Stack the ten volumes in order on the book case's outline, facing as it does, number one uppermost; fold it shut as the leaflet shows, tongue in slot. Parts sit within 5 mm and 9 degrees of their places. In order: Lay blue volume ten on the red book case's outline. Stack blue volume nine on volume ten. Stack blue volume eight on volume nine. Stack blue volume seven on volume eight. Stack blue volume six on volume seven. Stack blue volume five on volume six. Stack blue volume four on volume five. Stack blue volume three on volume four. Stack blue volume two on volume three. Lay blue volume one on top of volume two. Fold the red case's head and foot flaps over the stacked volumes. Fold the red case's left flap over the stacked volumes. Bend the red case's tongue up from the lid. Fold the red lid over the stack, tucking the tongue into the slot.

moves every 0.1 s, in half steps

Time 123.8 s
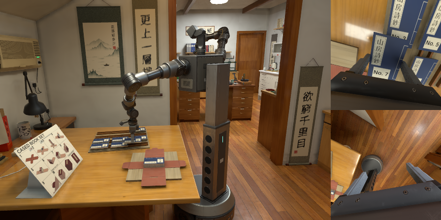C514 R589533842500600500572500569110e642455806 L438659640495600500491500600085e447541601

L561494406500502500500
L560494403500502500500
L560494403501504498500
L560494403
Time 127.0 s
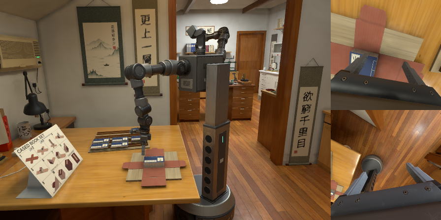C514 R589533842500600500572500569110e642455806 L459656591490600499494500600098e455525589

L412500575501496506500
L409500575500498507500
L412502575499498506500
L411502576499498506500
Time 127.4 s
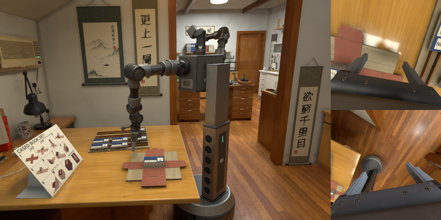C514 R589533842500600500572500569110e642455806 L441657606486599499492500600098e453526591

L412504577500498507500
L411504576500498507500
L411502576499498506500
L411502576499498506500e474544538
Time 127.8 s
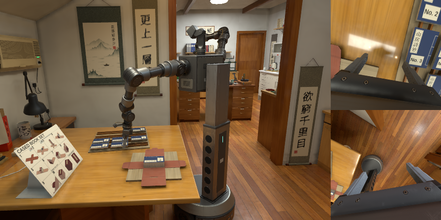C514 R589533842500600500572500569110e642455806 L422657622482598498490500600098e450534595

L410502578499498506500e472546546
L406502580500498507500
L410504578499496506500
L412502575499496506500
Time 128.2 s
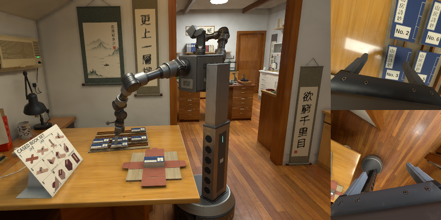C514 R589533842500600500572500569110e642455807 L406658636478598498489500599098e444544605

L411502576500498507500
L412502575500498507500
L410502578498498508500
L411502576498498508500e471534600
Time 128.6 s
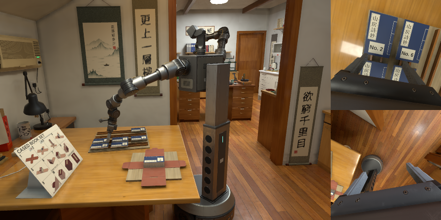C514 R589533842500600500572500569110e642455807 L385658653473596497487500599098e439554621

L414504574499498506500
L422504565499498506500
L446514546499498506500
L470522526
